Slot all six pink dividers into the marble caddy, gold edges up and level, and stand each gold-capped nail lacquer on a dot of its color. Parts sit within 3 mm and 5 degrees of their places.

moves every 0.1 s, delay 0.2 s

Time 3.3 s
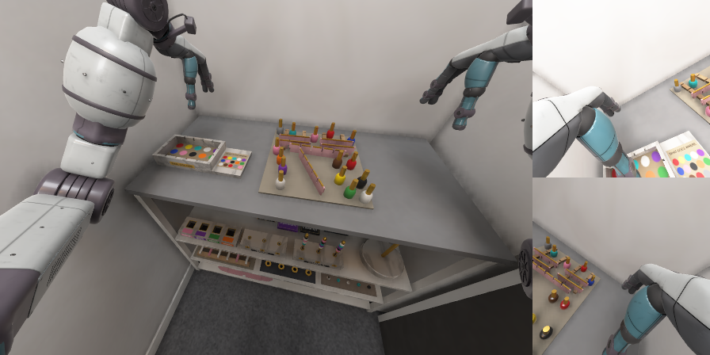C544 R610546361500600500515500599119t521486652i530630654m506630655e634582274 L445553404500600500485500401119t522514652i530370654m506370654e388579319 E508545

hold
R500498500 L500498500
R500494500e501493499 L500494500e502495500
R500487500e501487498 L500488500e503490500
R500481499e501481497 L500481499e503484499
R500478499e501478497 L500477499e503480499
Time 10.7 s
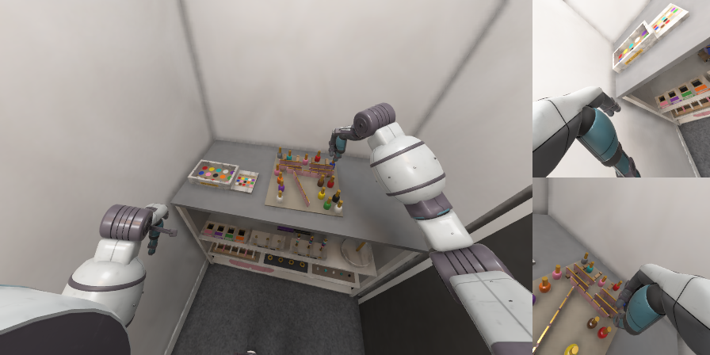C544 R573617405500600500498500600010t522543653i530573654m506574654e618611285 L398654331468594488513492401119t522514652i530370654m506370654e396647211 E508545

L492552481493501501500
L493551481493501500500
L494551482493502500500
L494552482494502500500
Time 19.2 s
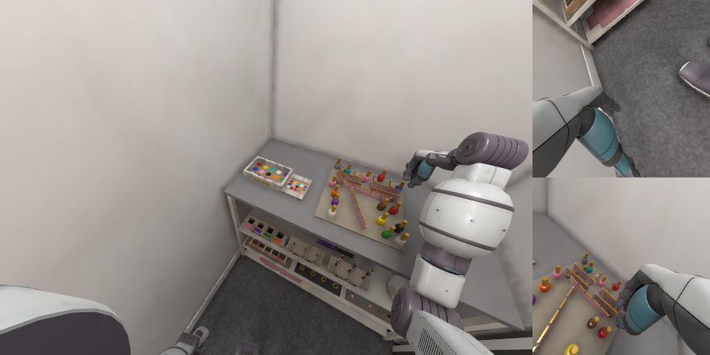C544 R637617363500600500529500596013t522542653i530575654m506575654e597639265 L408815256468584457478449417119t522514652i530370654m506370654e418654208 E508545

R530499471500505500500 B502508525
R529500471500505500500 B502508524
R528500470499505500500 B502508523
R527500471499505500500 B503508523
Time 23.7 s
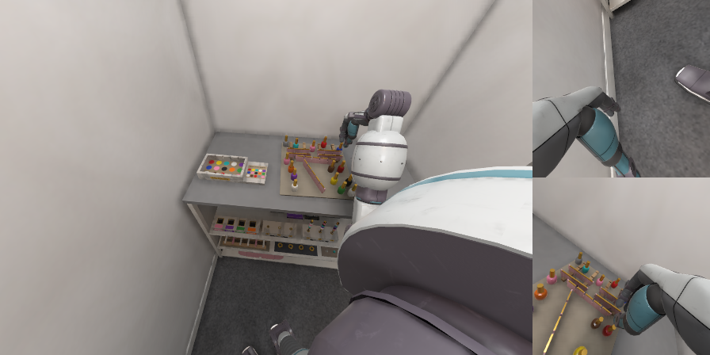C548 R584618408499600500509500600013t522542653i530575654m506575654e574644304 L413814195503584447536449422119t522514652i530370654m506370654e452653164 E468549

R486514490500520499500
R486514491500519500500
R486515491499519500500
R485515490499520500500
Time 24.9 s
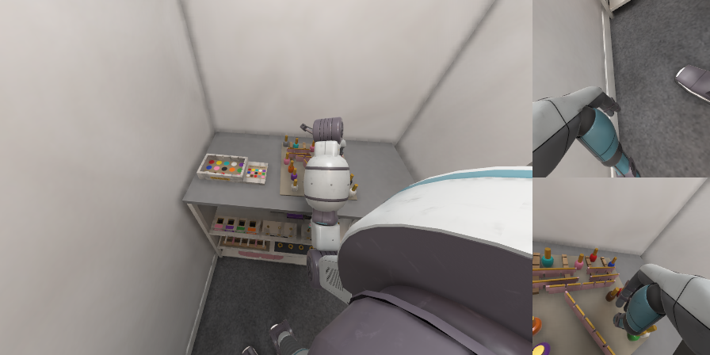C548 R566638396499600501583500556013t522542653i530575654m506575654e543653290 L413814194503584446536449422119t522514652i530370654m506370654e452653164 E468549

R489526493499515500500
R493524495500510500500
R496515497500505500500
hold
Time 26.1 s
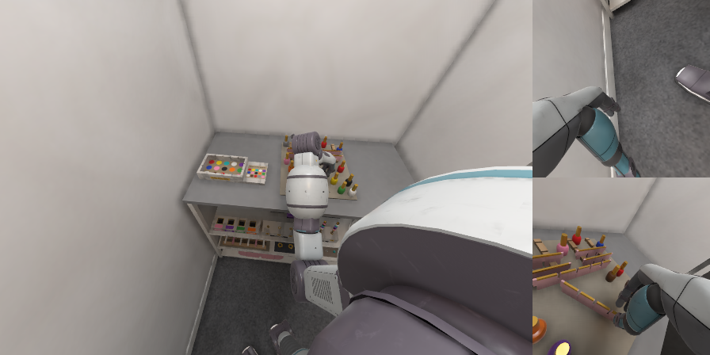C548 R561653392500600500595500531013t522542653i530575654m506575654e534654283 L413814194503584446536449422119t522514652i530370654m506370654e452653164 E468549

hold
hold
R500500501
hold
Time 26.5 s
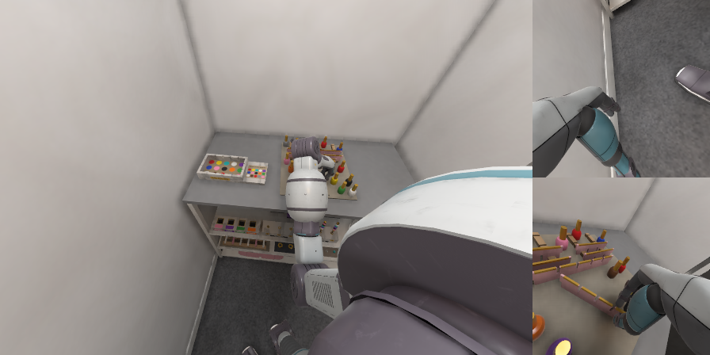C548 R561656391500600500595500530013t522542653i530575654m506575654e533655281 L413814195503584447536449422119t522514652i530370654m506370654e452653164 E468549

R500500500t500501500i500499500m500499500
Rt500505500i500496500m500496500
hold
Rt500504500i500496500m500496500
Rt500504500i500495500m500496500
Rt500504500m500496500
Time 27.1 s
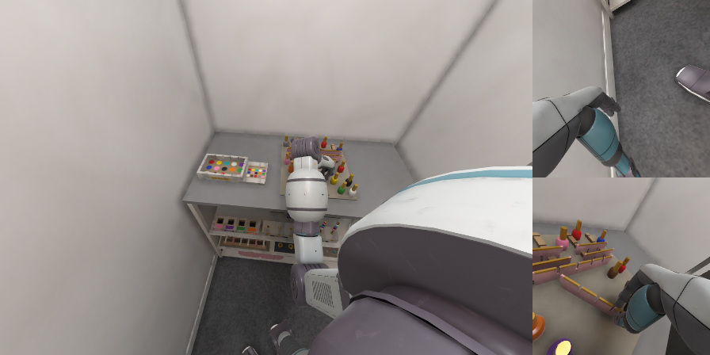C548 R561656391500600500595500530005t522546653i530571654m506571654e533655281 L413814194503584447536449422119t522514652i530370654m506370654e452653164 E468549

Rt500499500i500495500m500495500
Rt500502499i500499499m500500499
Rt500507498i500497499m500500499
Rt500509497i500498498
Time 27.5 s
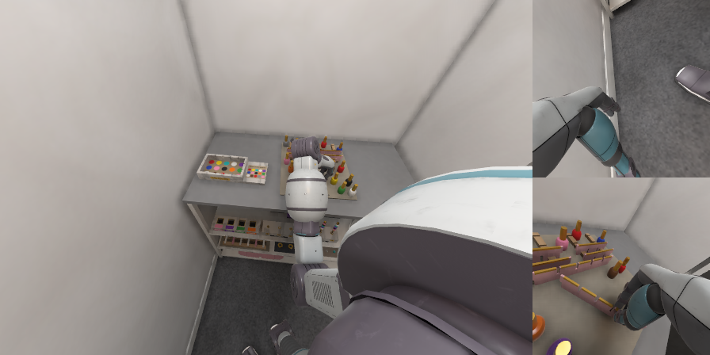C548 R561656392500600500595500530002t522546654i530568655m506568655e533655281 L413814195503584447536449422119t522514652i530370654m506370654e452653164 E468549

Ri500496499m500499500
R500496500m500497499
R500491500
R500483500i500495498
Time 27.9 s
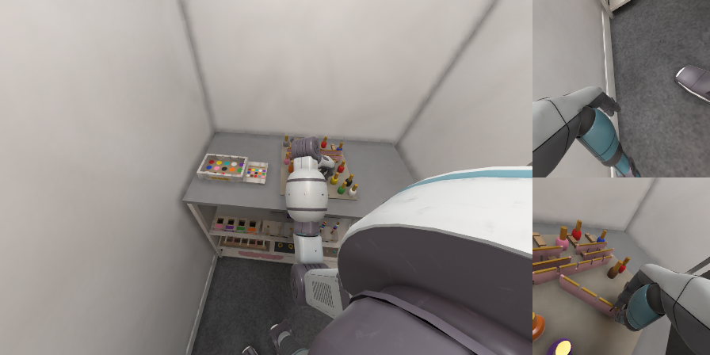C548 R561656391500600500595500530000t522548653i530569655m506569654e533655281 L413814194503584446536449422119t522514652i530370654m506370654e452653164 E468549

R500477500
R500473500
R500474500e503496515
R499482500
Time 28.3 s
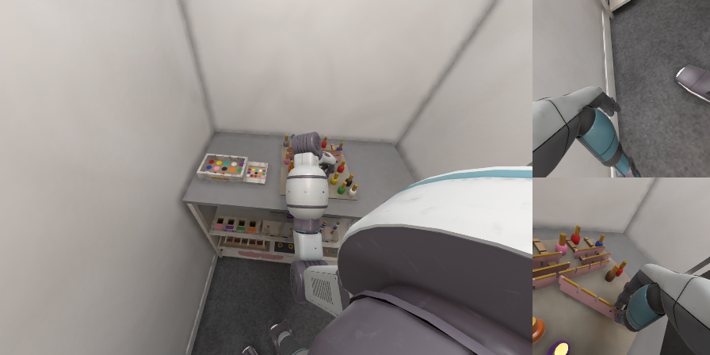C548 R561649392500600500595500530000t521548653i530568654m506569654e533654286 L413814195503584447536449422119t522514652i530370654m506370654e452653164 E468549

hold
hold
hold
R495490502500498500500
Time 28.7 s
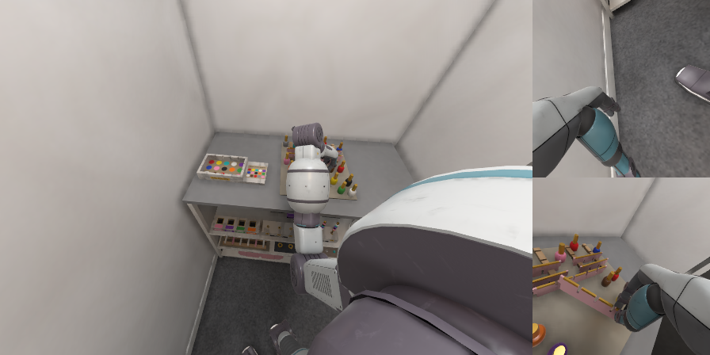C548 R560643391500600500595500530000t522548653i530568654m506569654e534653289 L413814194503584446536449422119t522514652i530370654m506370654e452653164 E468549

R487481504500495500500
R472478508501490500500
R459482512501486499500
R450488514501483499500e489496508
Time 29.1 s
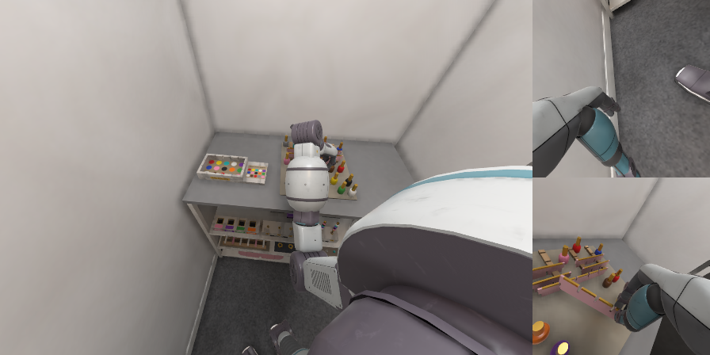C548 R557638393500600500594500535000t522548653i530568654m506569654e532652292 L413814195503584447536449422119t522514652i530370654m506370654e451653164 E468549

R447492515501482500500e489497506
R447496515501482500500e488497504
R447497515501482500500e487496504
R446500515501482500500e488496503
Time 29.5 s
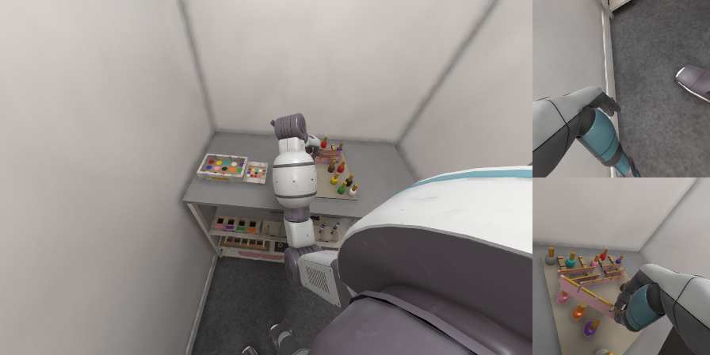C548 R536633399502600501582498557000t522548653i530568654m506569654e528650295 L414814194503584446536449422119t522514652i530370654m506370654e452653163 E468549

R446501516501481500500
R446502516501481500500
R447504515502481501500t501507498
R447505515502481501500
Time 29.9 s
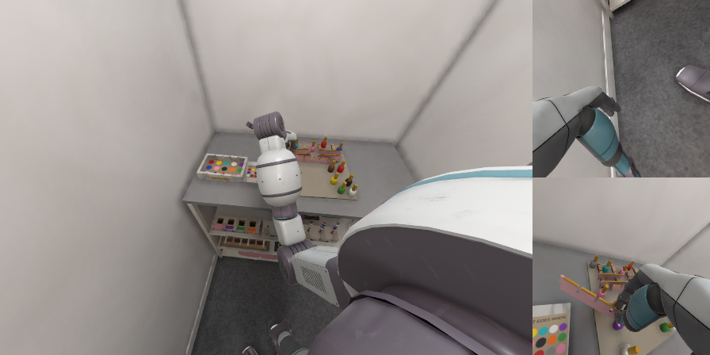C548 R513632406503600503564496577000t522548653i530568654m506569654e522648297 L413814195503584447536449422119t522514652i530370654m506370654e452653164 E468549

R447505515502482501500
R446505516502482500500e502495514
R446506516501481500500e522494527
R448508517501481501500e534491536
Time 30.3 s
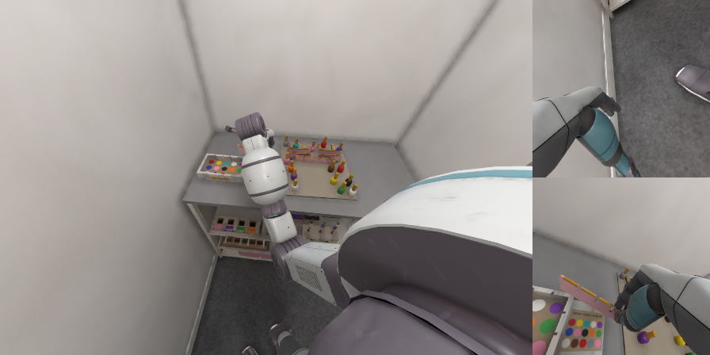C548 R491634412502600505542495591000t522548653i530568654m506569654e519646301 L413814195503584446536449422119t522514652i530370654m506370654e452653164 E468549

R449509517501482501500e535486539
R450510515501482501500e532482540
R453511514501483502500e521483533
R465514510500487502500e508490517
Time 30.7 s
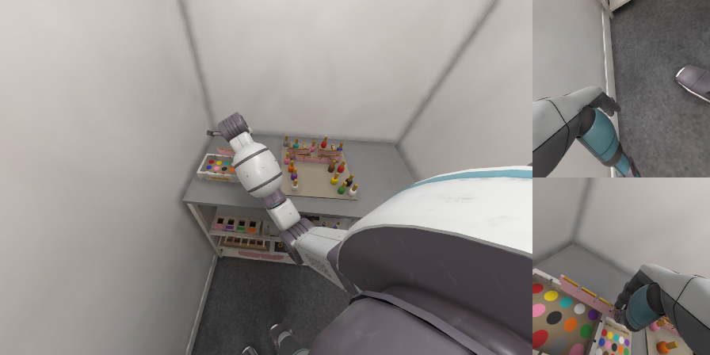C548 R468637419503600507516493598000t522548653i530568654m506569654e532640317 L413814194503584446536449422119t522514652i530370654m506370654e451653164 E468549

R477513507500492502500e500496505
R489507503
R497503501
hold
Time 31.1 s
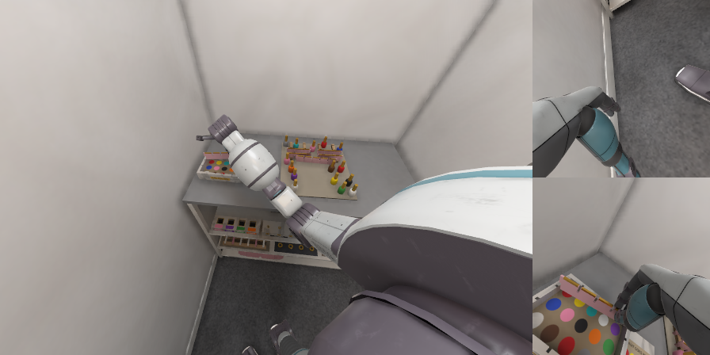C548 R455643423501600507500493600000t522548653i530568654m506569654e533637322 L413814195503584447536449422119t522514652i530370654m506370654e452653164 E468549

hold
R499504497501498502500
R497509494502497502500
R498513495
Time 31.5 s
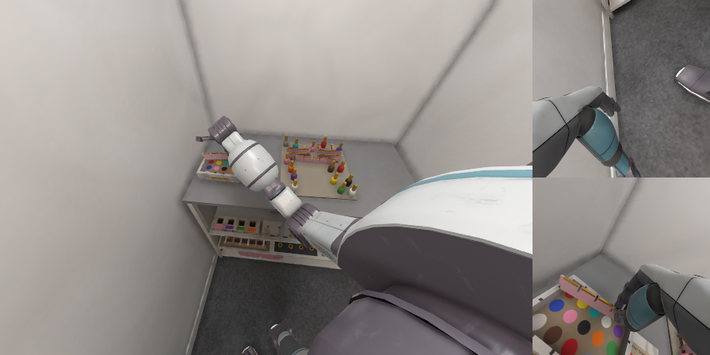C548 R455643423500600508500492600000t522548653i530568654m506569654e534637321 L413814195503584447536449422119t522514652i530370654m506370654e452653164 E468549

R499513498500500501500
R500511499500504501500e502502498
R500510498500507500500e502500501
R500506497500509500500e502497505
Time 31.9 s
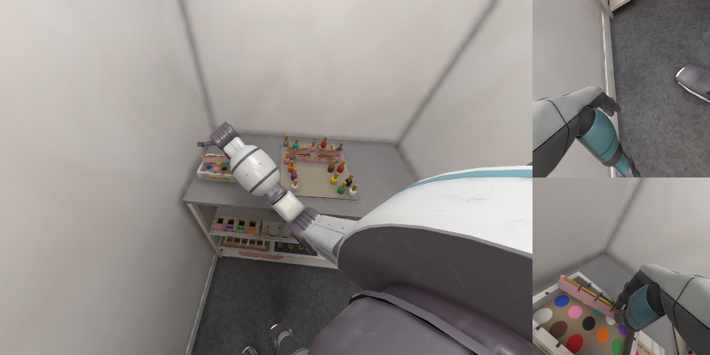C548 R454648422498600509498491600000t522548653i530568654m506569654e536639319 L413814195503584447536449422119t522514652i530370654m506370654e452653164 E468549

R499502497500510500500e498497504
R500501498500507500500
R500501499500504500500
R500500499
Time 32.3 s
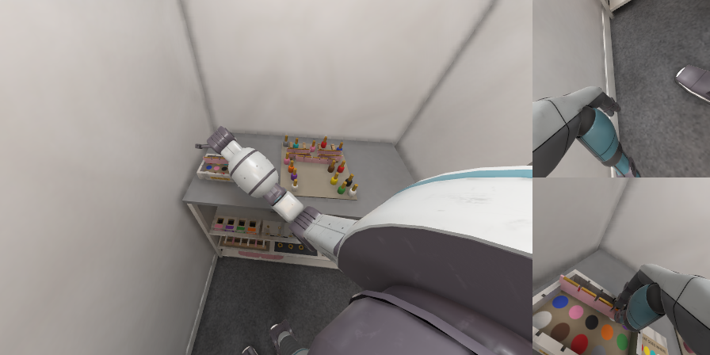C548 R454650420499600509511491599000t522548653i530568654m506569654e535639320 L413814195503584447536449422119t522514652i530370654m506370654e452653164 E468549

hold
hold
hold
R500501500
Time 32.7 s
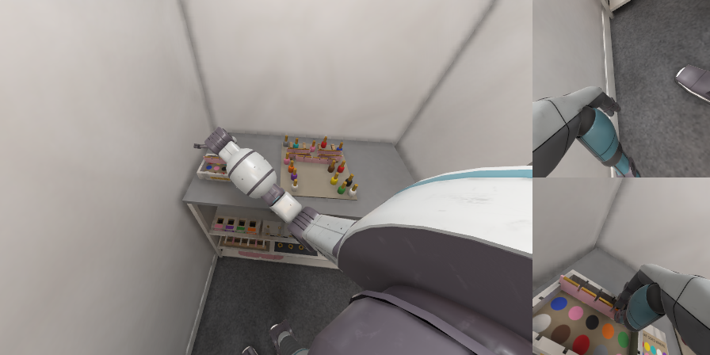C548 R454651420499600509513491599000t522548653i530568654m506569654e535639319 L413814194503584446536449422119t522514652i530370654m506370654e452653164 E468549

R499502500500500499500
R500504500
R500504500t502506499
R500504500
hold
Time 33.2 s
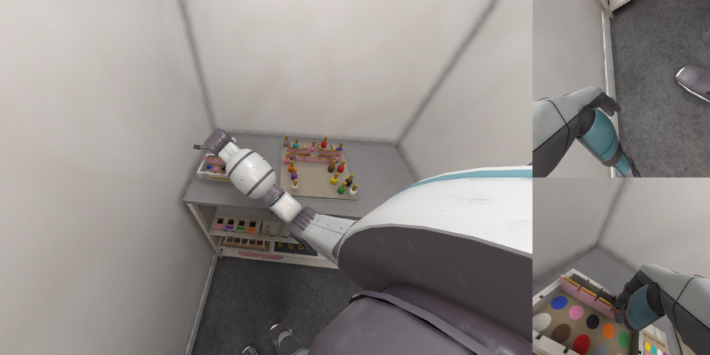C548 R454652420500600509513491599000t522548653i530568654m506568654e535639319 L413814194503584447536449422119t522514652i530370654m506370654e452653164 E468549

hold
hold
R501497500499500502500
R501495501499500503500
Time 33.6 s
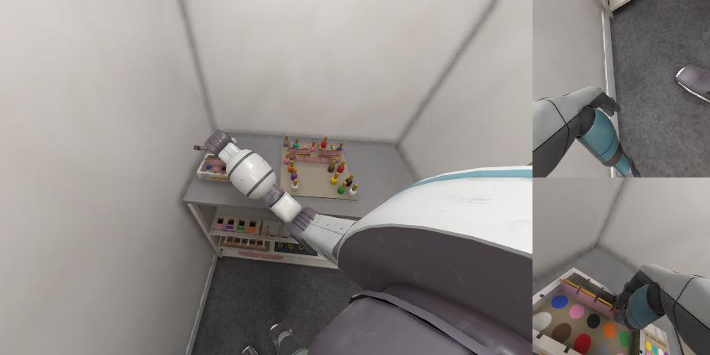C548 R454652420500600509513491599000t522548653i530568654m506568654e535639319 L413814194503584447536449422119t522514652i530370654m506370654e452653164 E468549

hold
R500498500500500501500
hold
hold
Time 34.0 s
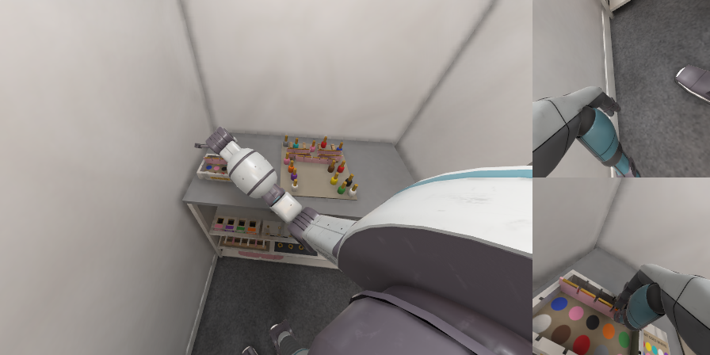C548 R454651420497600508513492599000t522548653i530568654m506568654e535639319 L413814194503584446536449422119t522514652i530370654m506370654e452653164 E468549

hold
R500500499499501501500
R500501500498501501500
R500503500
R501504500500500501500
R501504500t500507498
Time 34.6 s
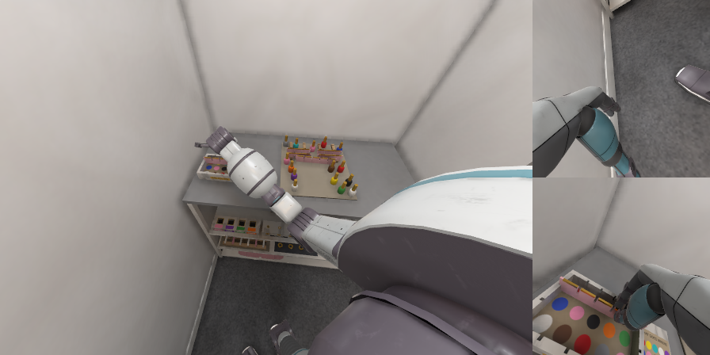C548 R454651420496600507514494599000t522548653i530568654m506569654e534639319 L413814195503584447536449422119t522514652i530370654m506370654e452653164 E468549

hold
hold
hold
R500503500
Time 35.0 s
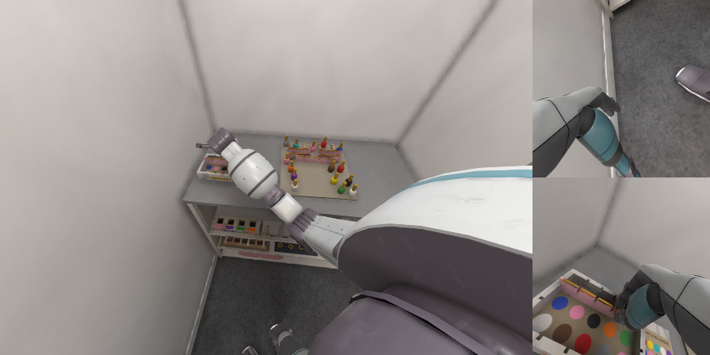C548 R454652420495600507514494599000t522548653i530568654m506569654e535640318 L413814195503584447536449422119t522514652i530370654m506370654e452653164 E468549

R500505500499500500500
R500505500
R500502500
hold
hold
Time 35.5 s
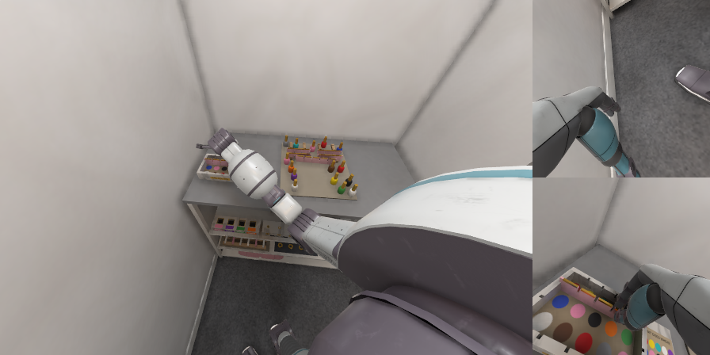C548 R454654420495600506514495599000t522548653i530568654m506569654e535640318 L413814194503584447536449422119t522514652i530370654m506370654e452653164 E468549

R500501500t500505498i499497499
Rt500502500i500499500m500499500
Rt500499500i500501500m500501500
R500498500
R500496500t500499500i500501500m500501500
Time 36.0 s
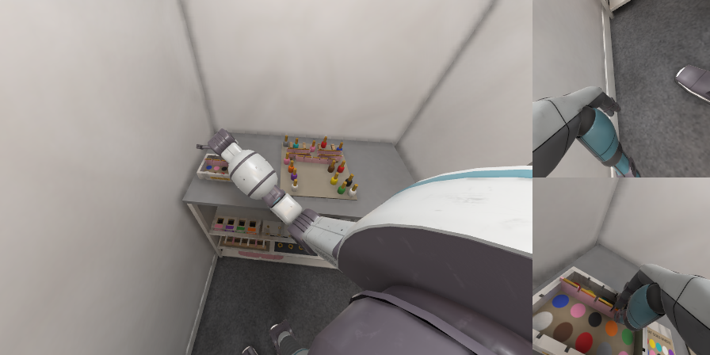C548 R454654420495600506514494599001t522547654i530569655m506569654e535640318 L413814194503584447536449422119t522514652i530370654m506370654e452653164 E468549

R500492500t500499500i500501500m500501500
R500487500t500497500i500503500m500503500
R502483500t500495500i500504500m500504500
R511481501t500496500i500504500
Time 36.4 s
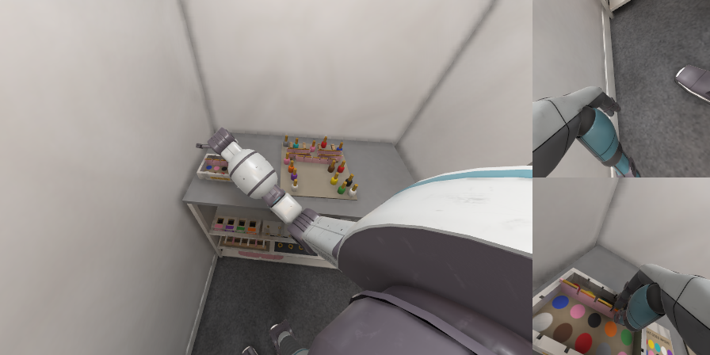C548 R454652420495600506514494599004t522546654i530570655m506570654e534639319 L413814194503584447536449422119t522514652i530370654m506370654e452653164 E468549

R522482502m500502500
R537485504499500500500
R547489505e533500503
R553492505499500499500e539500502
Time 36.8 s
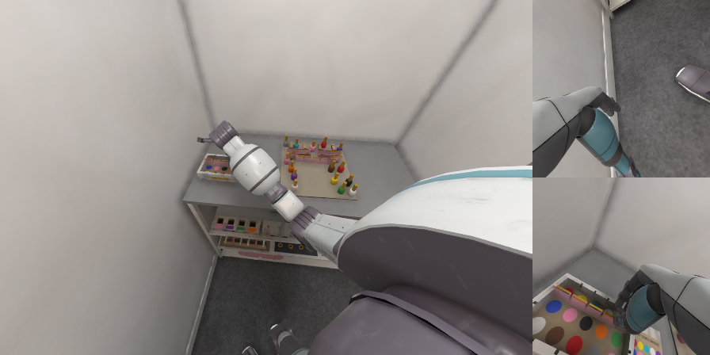C548 R460644420495600506514494599012t522541654i530574655m506574654e540639320 L414814194503584447536449422119t522514652i530370654m506370654e452653164 E468549

R553495505
R553496505499500499500
R553498505498500499500
R553499505
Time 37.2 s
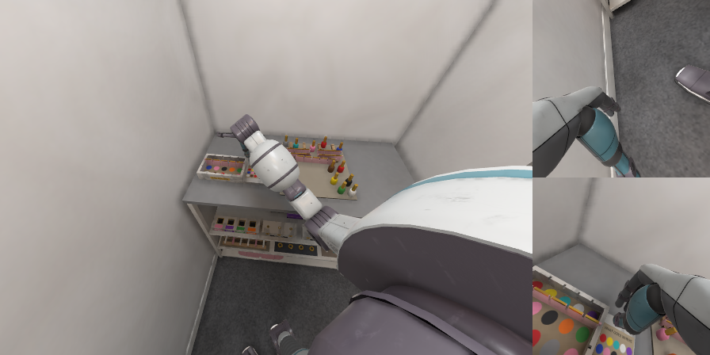C548 R482641422496600505514495599012t522542654i530574655m506574654e555639319 L413814194503584447536449422119t522514652i530370654m506370654e452653163 E468549

R553499505499501499500
R554500505499501499500
R553501505499500499500e538495494
R553502505499500499500
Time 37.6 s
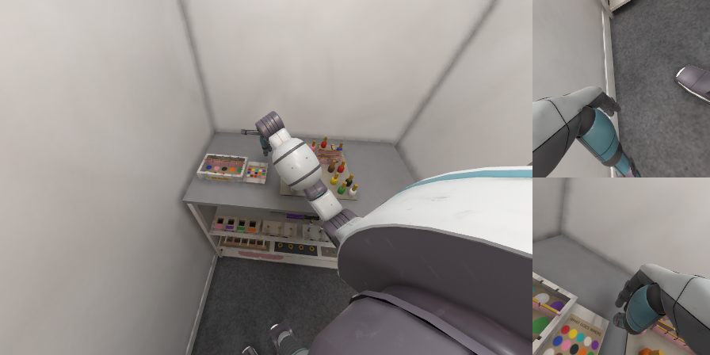C548 R505641424497600504515497599012t522542654i530574655m506574654e570639316 L413814194503584447536449422119t522514652i530370654m506370654e452653164 E468549

R553503505499500499500
R553504505499500499500
R553505505
R553506505499501499500
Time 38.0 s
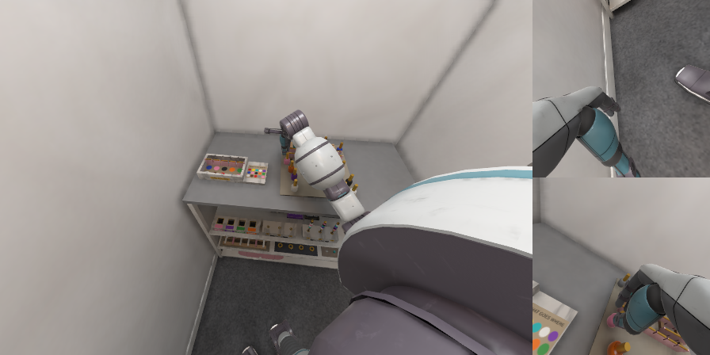C548 R528642426498600502514498599012t522542654i530574655m506574654e586636312 L413814194503584447536449422119t522514652i530370654m506370654e452653163 E468549

R552507505
R550510505499500499500
R546512504499500499500
R535514503
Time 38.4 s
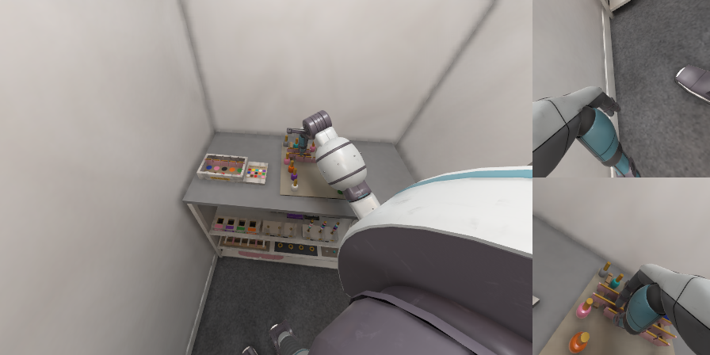C548 R550645428499600501515499599012t522542654i530574655m506574654e597634307 L414814194503584447536449422119t522514652i530370654m506370654e452653163 E468549

R522514503
R510510501
hold
hold
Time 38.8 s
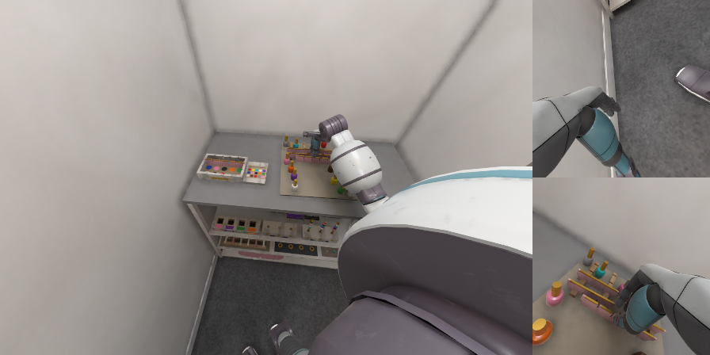C548 R563650429500600500515500599012t522542654i530574655m506574654e602633303 L413814194503584447536449422119t522514652i530370654m506370654e452653163 E468549

hold
R501507499
R501514499
R500516499
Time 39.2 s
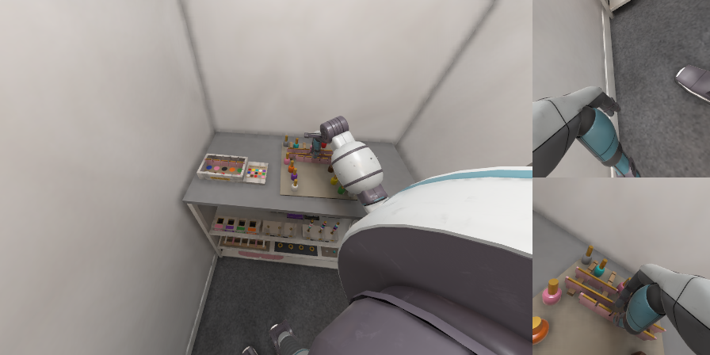C548 R563651429500600500515500599012t522542654i530574655m506574654e602634302 L414814194503584447536449422119t522514652i530370654m506370654e452653163 E468549

R500511500
R500506500
hold
hold
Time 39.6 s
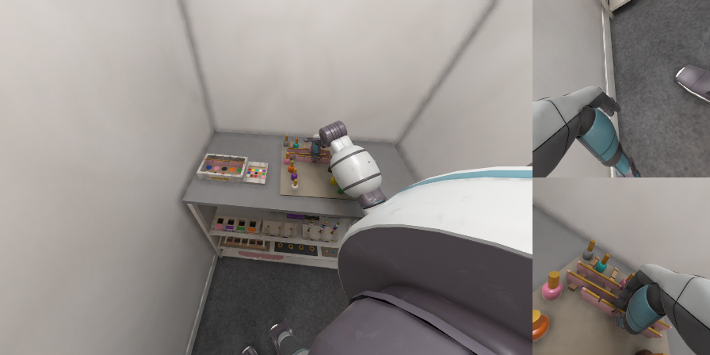C548 R564656428500600500515500599012t522542654i530574655m506574654e602635300 L414814194503584447536449422119t522514652i530370654m506370654e452653163 E468549

hold
Rt500504500i500497500m500498500
Rt500506500i500495500m500495500
Rt500506500i500495500
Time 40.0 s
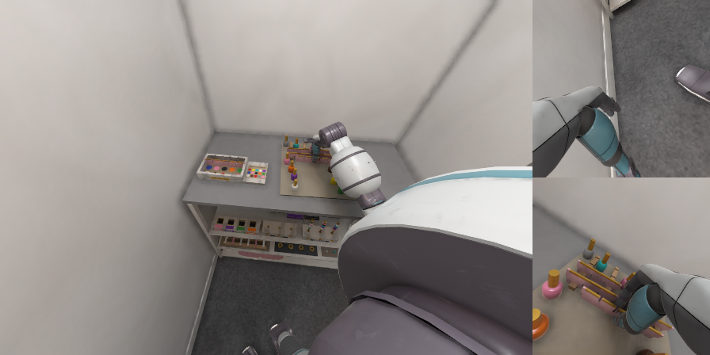C548 R564657429500600500515500599012t522542654i530574655m506574654e601635300 L414814194503584447536449422119t522514652i530370654m506370654e452653163 E468549

Rt500506500i500494500m500495500
Rt500505500i500494500m500495500
Rt500502499i500499499m500499499
Rt500506498i499497498m500499499
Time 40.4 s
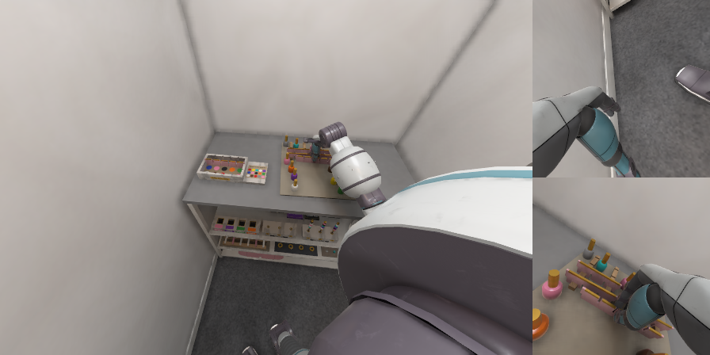C548 R564656429500600500515500599002t522547654i530569655m506569655e601635300 L414814194503584447536449422119t522514652i530370654m506370654e452653163 E468549

Rt501509497i499496498
R500499500
R500495500i500494498m500497499
R500490500
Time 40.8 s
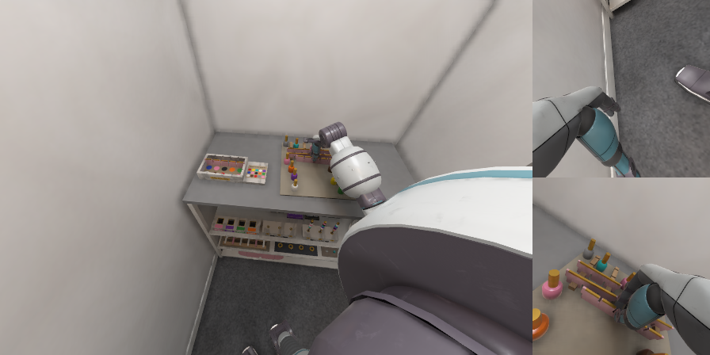C548 R564657428500600500515500599000t522548654i530569655m505569655e602635300 L414814194503584447536449422119t522514652i530370654m506370654e452653163 E468549

R500482500
R500476500
R500471500
R500475499e505491511
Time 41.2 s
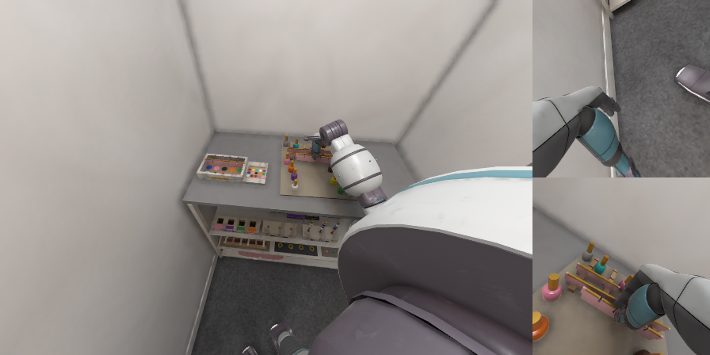C548 R564651428500600500515500599000t522548654i530568655m505569655e602633303 L414814194503584447536449422119t522514652i530370654m506370654e452653163 E468549

R500485500
hold
hold
R500500500
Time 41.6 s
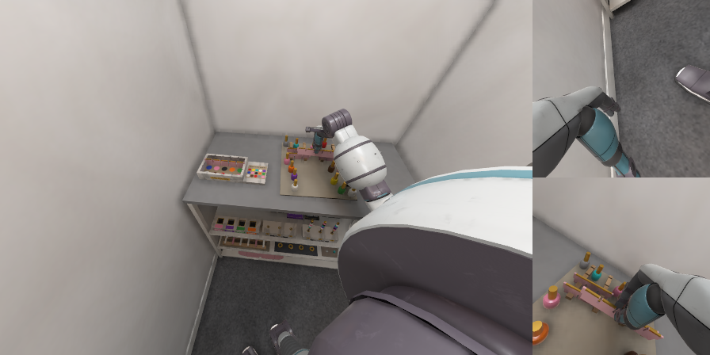C548 R564643428500600500515500599000t522548654i530568655m505569655e604631305 L414814194503584447536449422119t522514652i530370654m506370654e452653163 E468549

R498497500
R492489499
R483481497
R467480495500499500500
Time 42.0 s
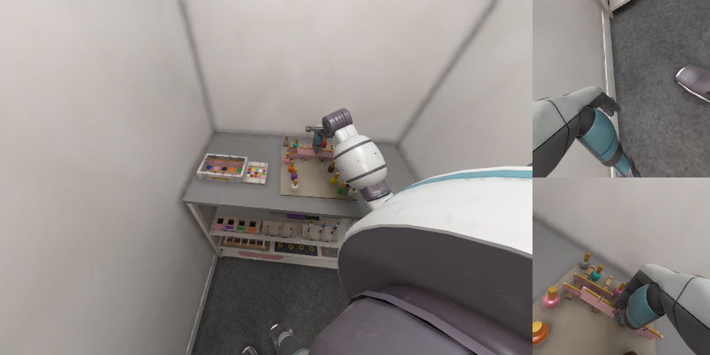C548 R563642428500600500515500599000t522548654i530568655m505569655e603631306 L414814194503584446536449422119t522514652i530370654m506370654e452653163 E468549

R453484493500498499500
R446489492500497499500
R445492492
R445496491500498500500
